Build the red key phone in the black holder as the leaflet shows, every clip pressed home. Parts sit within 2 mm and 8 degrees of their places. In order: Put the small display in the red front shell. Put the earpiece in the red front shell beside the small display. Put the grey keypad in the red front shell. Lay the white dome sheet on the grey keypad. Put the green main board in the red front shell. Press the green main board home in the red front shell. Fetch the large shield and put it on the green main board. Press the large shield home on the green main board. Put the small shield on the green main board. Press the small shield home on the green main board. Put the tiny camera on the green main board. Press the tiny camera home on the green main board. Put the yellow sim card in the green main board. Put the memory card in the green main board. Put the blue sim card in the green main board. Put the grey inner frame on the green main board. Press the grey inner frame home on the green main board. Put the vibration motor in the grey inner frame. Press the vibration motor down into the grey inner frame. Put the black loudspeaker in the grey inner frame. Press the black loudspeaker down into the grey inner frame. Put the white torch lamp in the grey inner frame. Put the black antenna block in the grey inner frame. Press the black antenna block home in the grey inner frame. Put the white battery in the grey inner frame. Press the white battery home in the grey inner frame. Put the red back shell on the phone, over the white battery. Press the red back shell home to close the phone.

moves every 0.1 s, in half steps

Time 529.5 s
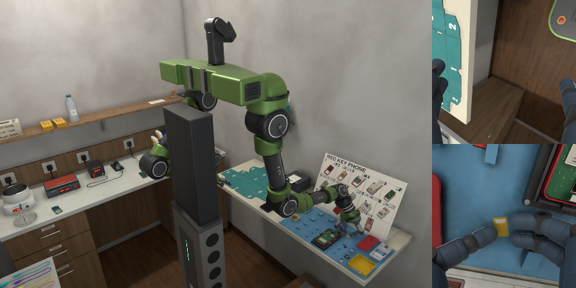C524 R646754534501600499418502557013t500485629i512515631m488514631e558678504 L493727598533589531434545440126t500575645i512426647m488426647e424646536

hold
R498508500t500499501
Ri500499500
Rm500501500
hold
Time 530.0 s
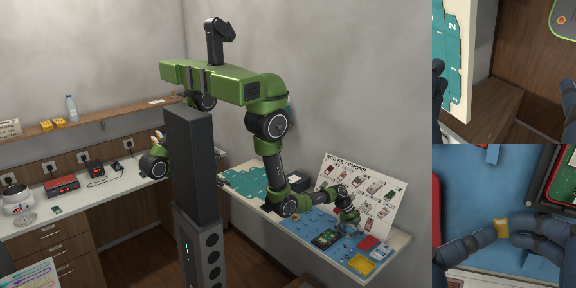C524 R646754534502600499417503556012t500485628i512515630m488514630e558678504 L493727598534589531434545440126t500575645i512426647m488426647e424646536

Rt500498502
hold
Rt500502502i500496501m500496501
Rt500504501i500495500
Rm500495500
Rt500505501i500495500m500494500
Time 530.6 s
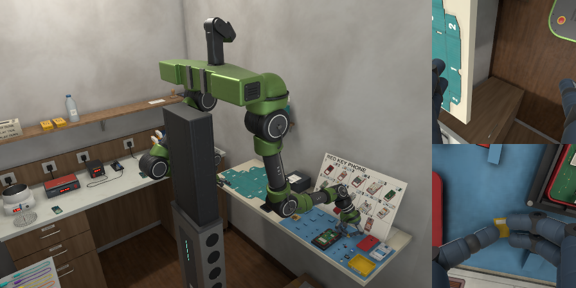C524 R647754534503600499417503556006t500487629i512510630m488510631e558678504 L493727598534589531434545440126t500575645i512426647m488426647e424646536

Ri500495500
Rt500499500i500495500m500499499
Rt500501499i500500499m500498498
Rt500503498i500500499m500497498
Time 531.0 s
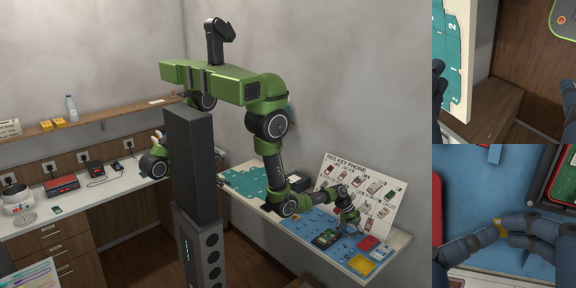C524 R647754534503600499417503556004t500487629i512506630m488510631e558678504 L493727598534589531434545440126t500575645i512426647m488426647e424646536

hold
R496508502
hold
R496500502
R496492502
R496486502
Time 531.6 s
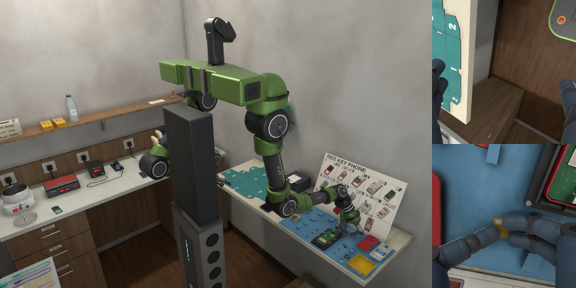C524 R646753534502600499417502556004t500488629i512507630m488510631e558678503 L493727598533589531434545440126t500575645i512426647m488426647e424646536

R498482502
hold
R498490500
hold
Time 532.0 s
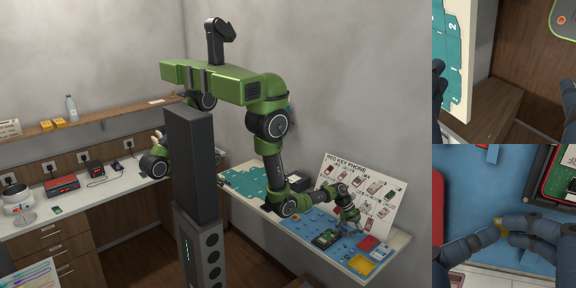C524 R646751534502600499417502556004t500488629i512507630m488510632e557678503 L493727598533589531434545440126t500575645i512426647m488426647e424646536

hold
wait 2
R488486497500504500500
R470472494500508500500
R436464490500518500500
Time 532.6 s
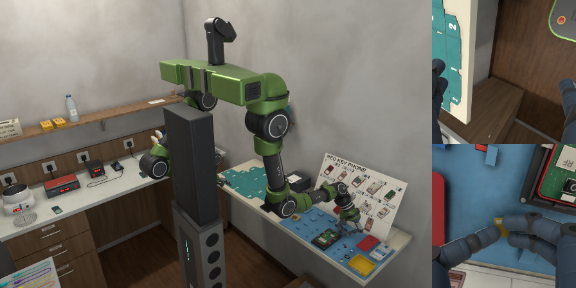C524 R645750534502600499418502557004t500488629i512507630m488510632e556678503 L493727598533589531434545440126t500575645i512426647m488426647e424646536

R403464484500526500500
R377472481500532500500
R369482478500536500500
R383494481500532500500
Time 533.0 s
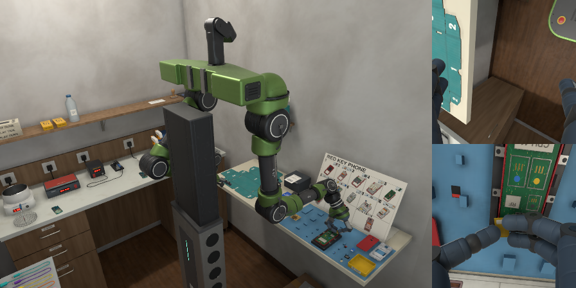C524 R630745532502600499427502568004t500488629i512507630m488510632e545680496 L493727598533589531434545440126t500575645i512426647m488426647e424646536

R407506485500526500500
R436514490500518502500
R460518494
R478514497500506502500
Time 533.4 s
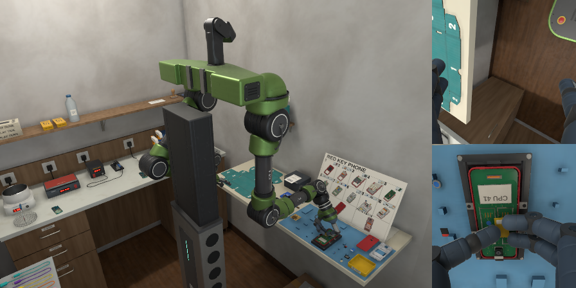C524 R617746530502600499436502577004t500488629i512507630m488510632e538680491 L493727598534589531434545440126t500575645i512426647m488426647e424646536

hold
hold
hold
hold
R500502500500502500500
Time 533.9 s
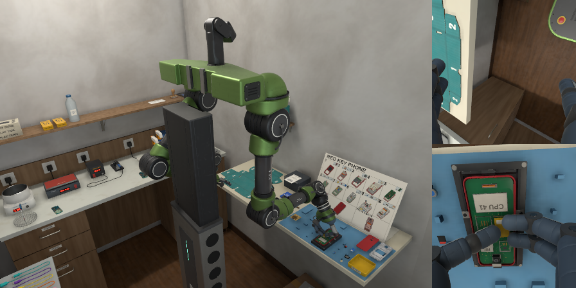C524 R616748529502600499437502577004t500488629i512507630m488510632e537680491 L493727598533589531434545440126t500575645i512426647m488426647e424646536

R502502500500506500500
R502504502
R502504502
hold
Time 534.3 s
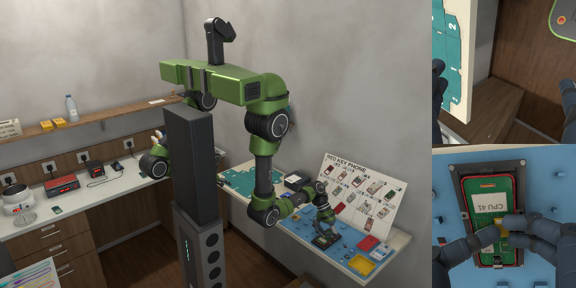C524 R616748530502600499439502579004t500488629i512507630m488510632e538680492 L493727598533589531434545440126t500575645i512426647m488426647e424646536

Rt500502499m500497498
Rt500501500m500499500
Rt500499500i500501500m500501500
Rt500498500i500503500m500503500
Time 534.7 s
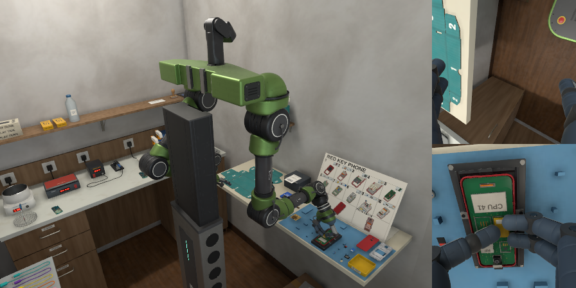C524 R616748530502600499439502579004t500487629i512507630m488510631e538680492 L493727598533589531434545440126t500575645i512426647m488426647e424646536

Rt500496500i500504500m500504500
Rt500498500
Rm500503501
hold
Rm500502501
Rm500502501
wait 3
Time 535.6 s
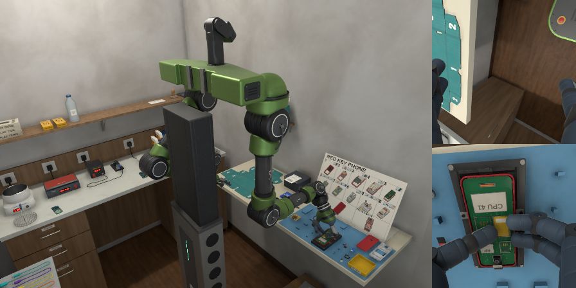C524 R616748530502600499439502579011t500485629i512511630m488514631e538680492 L493727598533589531434545440126t500575645i512426647m488426647e424646536

hold
R500502498
hold
hold
Rm500501501
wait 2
R500498500
R500492500t500497500i500505500m500506501
R506486496t500488500i500515500m500515500
R515482491t500485500i500518501m500518499
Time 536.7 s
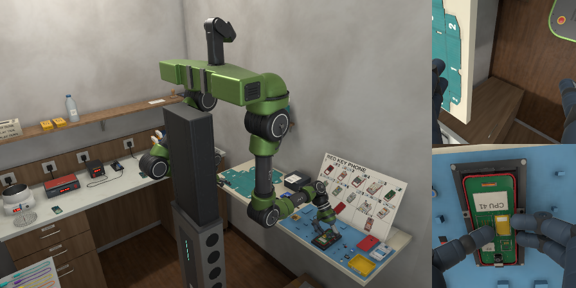C524 R617747529501600499439502579025t500479630i512518630m488523632e538680492 L493727598533589531434545440126t500575645i512426647m488426647e424646536

R527480484t500487500m500512499
R537482478i500508500m500505499
R552484469i500504500m500500499
R564484464502500502500
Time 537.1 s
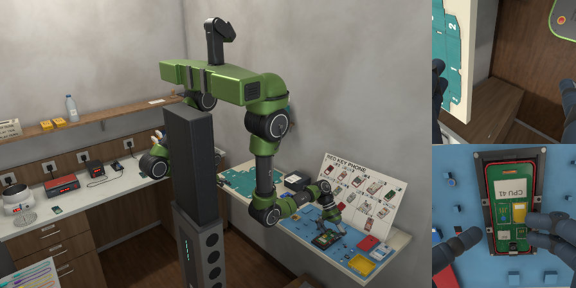C524 R623745526501600499439502579044t500469630i512529630m488531631e539680493 L493727598534589531434545440126t500575645i512426647m488426647e424646536

R571486458m500499500
R571490458
R562494464
R550498471
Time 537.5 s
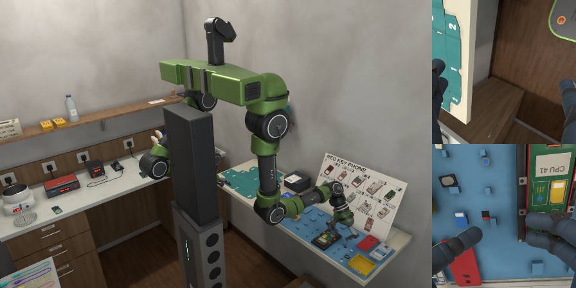C524 R633743520500600500439500579044t500469630i512530631m488530631e545680496 L493727598533589531434545440126t500575645i512426647m488426647e424646536

R537500478500500500500
R529502484
R519504489
R514506493
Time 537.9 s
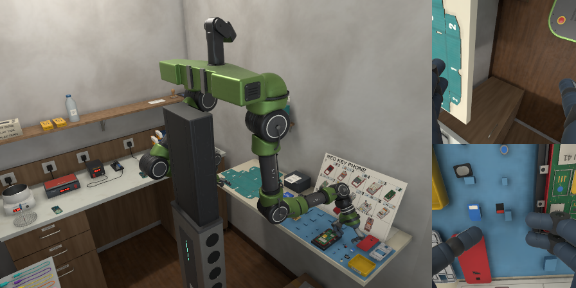C524 R638744518500600500439500579044t500469630i512530631m488530631e548680497 L493727598533589531434545440126t500575645i512426647m488426647e424646536

hold
hold
R500500498
hold
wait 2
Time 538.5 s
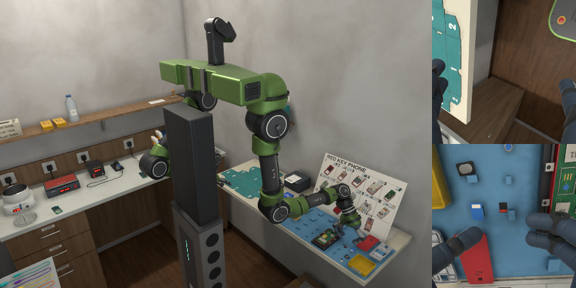C524 R638744517500600500439500579044t500469630i512530631m488530631e549680497 L493727598533589531434545440126t500575645i512426647m488426647e424646536

R487490509502500500500
R475480517504500502500
R462478526506500504500
R456482530506500504500
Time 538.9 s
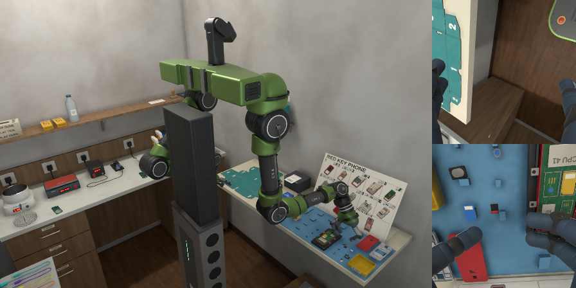C524 R635742520499600502439498579044t500469630i512530631m488530631e547680497 L493727598533589531434545440126t500575645i512426647m488426647e424646536

R462492526506500504500
R471502520
R483506511
hold
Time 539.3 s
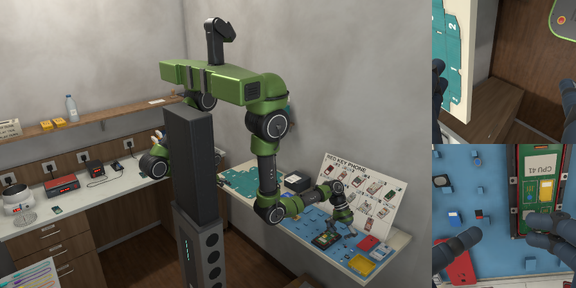C524 R631742523498600504439496579044t500469630i512530631m488530631e545680496 L493727598533589531434545440126t500575645i512426647m488426647e424646536

hold
hold
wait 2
Rt500494506i500505506m500505506
Rt500480514i500519514m500519514
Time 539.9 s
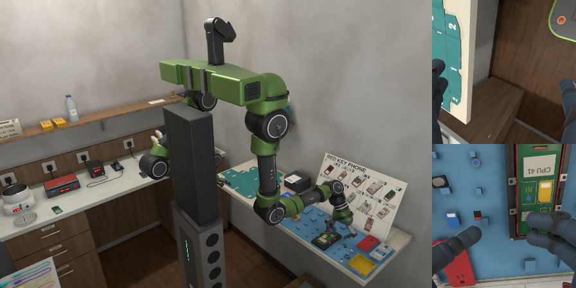C524 R630742523497600504439496579050t500466633i512533634m488533634e544680496 L493727598533589531434545440126t500575645i512426647m488426647e424646536

Rt500466516i500534516m500534516
Rt500466511i500537510m500537510
Rt500478504
Rt500487499i500512499m500512499
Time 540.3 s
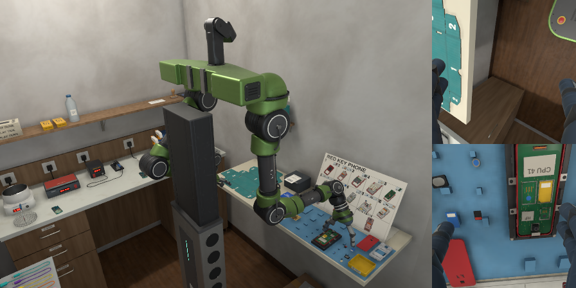C524 R630742523497600504439496579125t500430647i512572647m488572647e544680496 L493727598533589531434545440126t500575645i512426647m488426647e424646536

hold
hold
R485504511502500502500i500501500m500501500
R473510520504500502500
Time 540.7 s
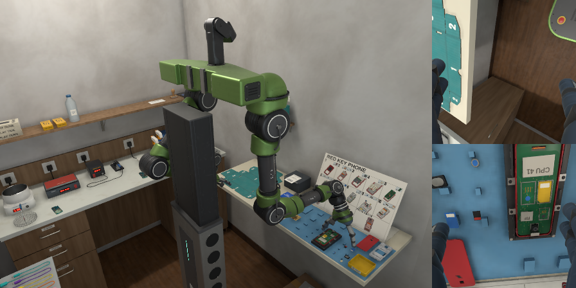C524 R630742523497600504439495579126t500425645i512574646m488574646e544680496 L493727598533589531434545440126t500575645i512426647m488426647e424646536

R460516530506500504500
R458520530
R462522526504500504500
R473522518
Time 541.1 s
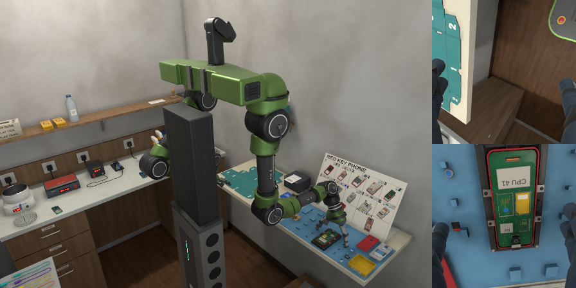C524 R624745528495600506439492579126t500425645i512574646m488574647e542680495 L493727598533589531434545440126t500575645i512426647m488426647e424646536

R485518511
R494516506502500500500
R498514502
R498510500
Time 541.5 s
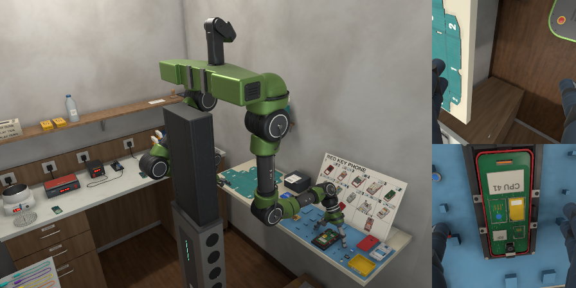C524 R623748529495600507439491579126t500425645i512574646m488574647e542680494 L493727598533589531434545440126t500575645i512426647m488426647e424646536

hold
hold
hold
R504500500
R508500502
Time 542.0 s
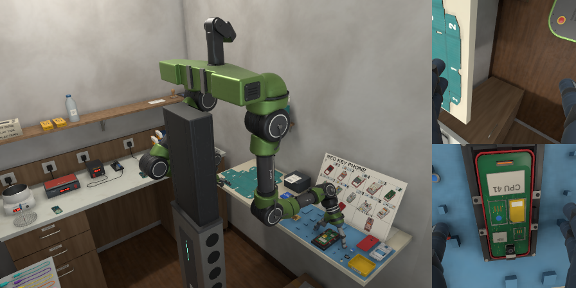C524 R623748529495600507439491579126t500425645i512574646m488574647e542680494 L493727598533589531434545440126t500575645i512426647m488426647e424646536

R512500505
R516500507
R518500507
R518500507
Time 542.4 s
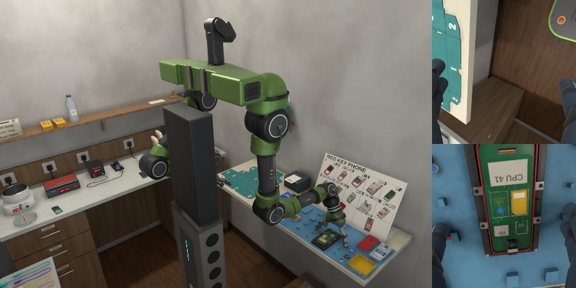C524 R625748530495600507439491579126t500425645i512574646m488574647e543680495 L493727598533589531434545440126t500575645i512426647m488426647e424646536

hold
hold
R502496500
R498492498
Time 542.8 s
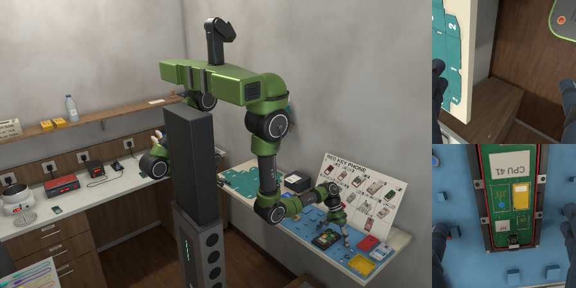C524 R626748530495600507439491579126t500425645i512574646m488574647e545680496 L493727598533589531434545440126t500575645i512426647m488426647e424646536

R496486498
R500482496
R523484489
R543488480
